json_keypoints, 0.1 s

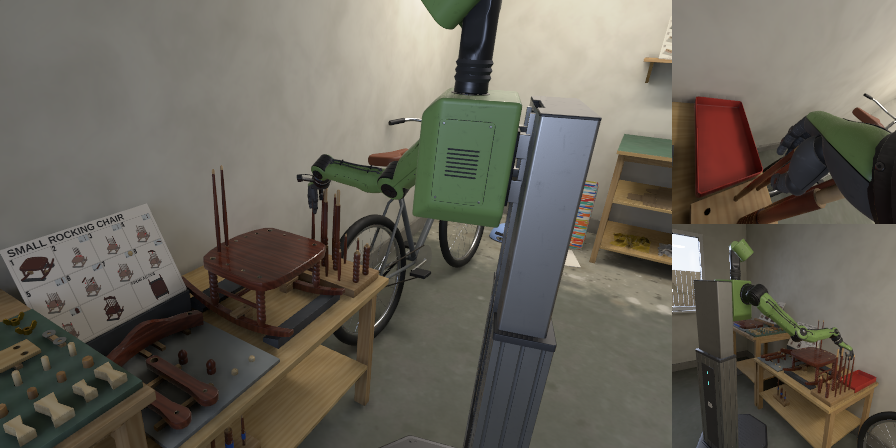R 570 -570 226, 3 -6 -100, 48 -87 7, 29, tips 15 25 125, 23 69 126, 7 69 125, -10 40 66. Base. Camera 17 917 838, 27 -88 -39, -95 -31 3
{"arm": {"points": [566.1, -562.5, 345.5, 558.4, -548.3, 224.1, 581.8, -591.1, 227.5], "thumb": [15.1, 24.8, 124.5], "index": [23.4, 68.6, 125.6], "middle": [6.6, 68.9, 125.4], "ring": [-9.9, 40.3, 65.7]}, "base": [0.0, 0.0, 0.000]}

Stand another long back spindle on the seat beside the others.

{"arm": {"points": [565.7, -562.7, 346.2, 558.5, -549.3, 224.9, 581.1, -590.4, 228.1], "thumb": [15.0, 27.3, 124.5], "index": [23.4, 66.1, 125.6], "middle": [6.5, 66.9, 125.3], "ring": [-9.9, 40.3, 65.8]}}
